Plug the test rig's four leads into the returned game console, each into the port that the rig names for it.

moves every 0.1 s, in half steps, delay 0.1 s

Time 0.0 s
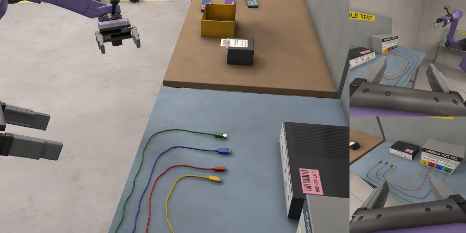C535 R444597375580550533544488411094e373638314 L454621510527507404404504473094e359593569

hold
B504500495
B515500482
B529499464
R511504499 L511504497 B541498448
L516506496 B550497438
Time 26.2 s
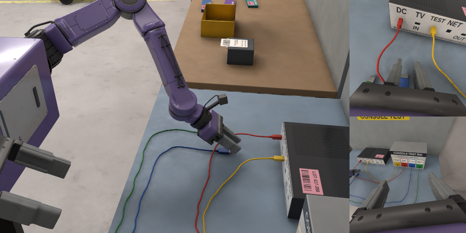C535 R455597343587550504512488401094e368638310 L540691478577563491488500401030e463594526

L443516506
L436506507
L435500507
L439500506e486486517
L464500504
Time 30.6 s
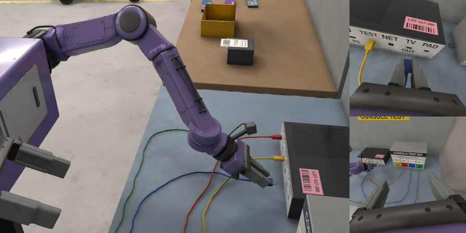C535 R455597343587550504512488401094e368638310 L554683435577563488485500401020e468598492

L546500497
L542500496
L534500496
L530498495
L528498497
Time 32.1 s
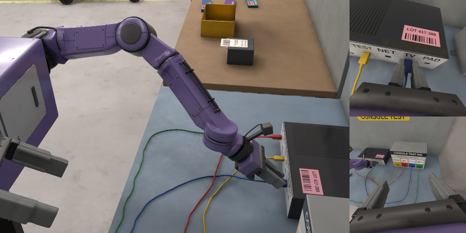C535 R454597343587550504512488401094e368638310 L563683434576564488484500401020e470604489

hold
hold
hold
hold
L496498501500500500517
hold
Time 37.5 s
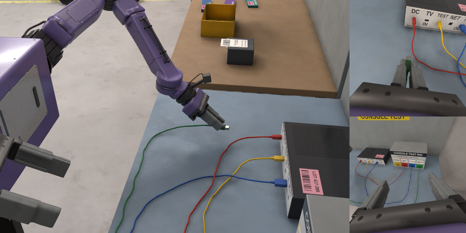C535 R455597343587550504512488401094e368637310 L531679493574564479473500404014e445590550

L548476372500490498500e580468386
L550490362500490498500
L550496356499490498500
L548498355498490500500
L550502358498490500500
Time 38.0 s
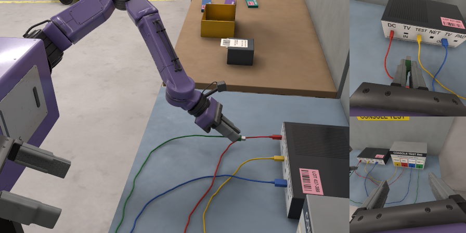C535 R455597343587550504512488401094e368637310 L540676468576563485480500402014e459587526

L551510368498490500500
L554530400
L556546433
L556544466
L551532486
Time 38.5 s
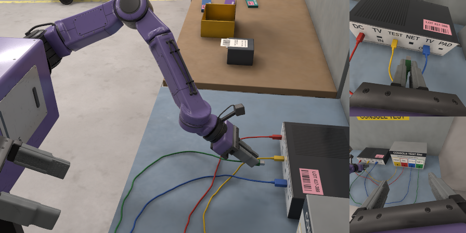C535 R455597343587550504512488401094e368637310 L551682449577563488485500401014e468594507

L536518496
hold
hold
hold
hold
hold
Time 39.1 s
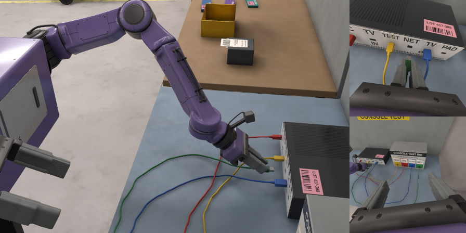C535 R455597343587550504512488401094e368638310 L555684448577563488484500401014e469598505

hold
L519498498
L534498494e504510476
L545498493
L543500492
L536500495
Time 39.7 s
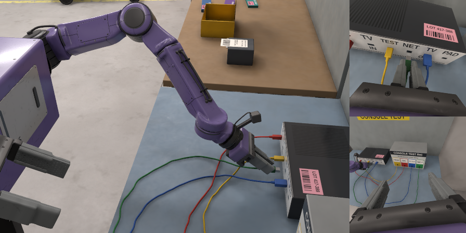C535 R455597343587550504512488401094e368638310 L561684447577563488485500401014e470600501

L530500497
L528498497
L526498496
L532500497500500498500
L532500497
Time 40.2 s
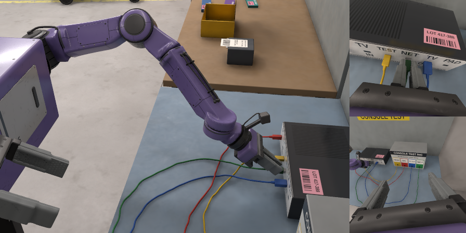C535 R454597343587549504512488401094e368638310 L565684446576564488485500401014e470603499

L532500497
hold
hold
hold
hold
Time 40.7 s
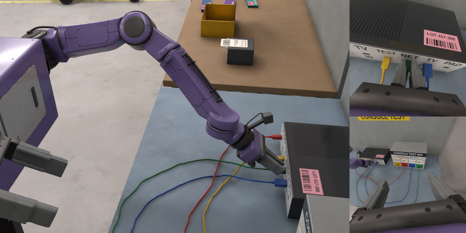C535 R454597343587549504512488401094e368638310 L566684446576564488484500401014e470604498

hold
L508500500
L498498501
L496498501
hold
hold
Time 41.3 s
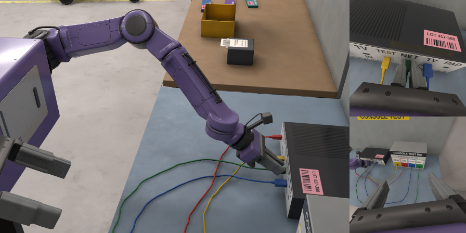C535 R455597343587550504512488401094e368638310 L566684446577563488485500401014e470603499

hold
hold
L498498500500500500517
hold
hold
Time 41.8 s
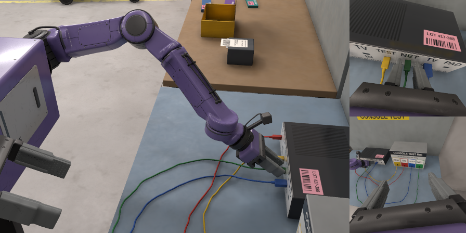C535 R455597343587550504512488401094e368638310 L565684446577563488485500401031e470603499

hold
L498498501
L491480502
L481458503500500500540
L461436509500500500540
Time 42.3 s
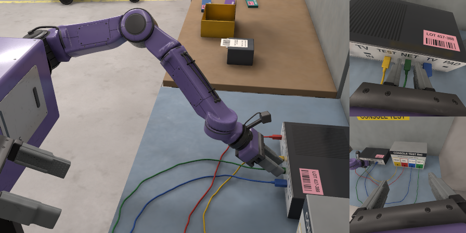C535 R455597343587550504512488401094e368638310 L564681447577563488485500401032e470600500

L439424514500500500540
L419422519500500500531
L404426522e455408551
L399432525
L402438523
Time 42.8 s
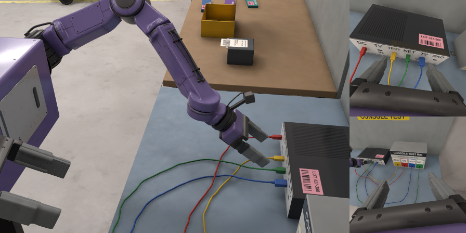C535 R455597343587550504512488401094e368638310 L550667450577562488484500401094e463584509

L417450519
L437462515
L462478511
hold
L493496502
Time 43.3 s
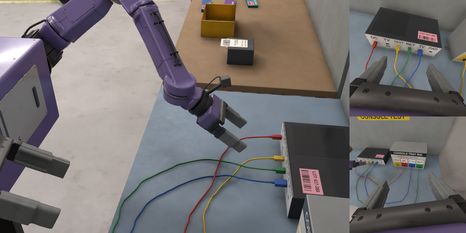C535 R455597343587550504512488401094e368638310 L538660453577563488484500401094e457576515

hold
hold
hold
hold
hold
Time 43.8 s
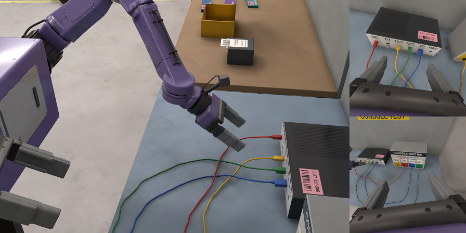C535 R455597343587550504512488401094e368638310 L538660453577563488485500401094e456576515

hold
hold
hold
hold
hold
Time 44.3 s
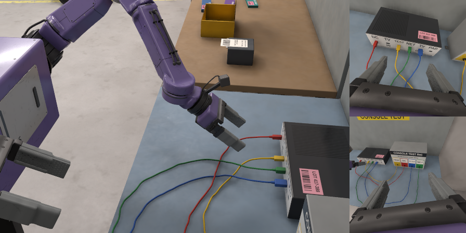C535 R455597343587550504512488401094e368638310 L538660453577563488485500401094e456576515

done
